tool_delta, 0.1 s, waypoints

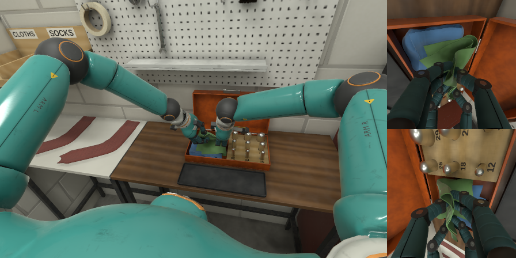R 73 516 600, -2 87 49, -19 48 -86, 0, tips 0 -8 146, 12 5 148, -12 5 148. L 7 515 618, 46 81 36, 20 -49 85, 0, tips 0 8 147, 12 -5 147, -12 -6 148. Base. Camera 596, -4 61 79, 100 7 0

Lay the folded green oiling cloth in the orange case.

R502512514502500500500t500522488i500483492m500482491 L505488513498500501500t500477487i500516492m500519491 B500500500
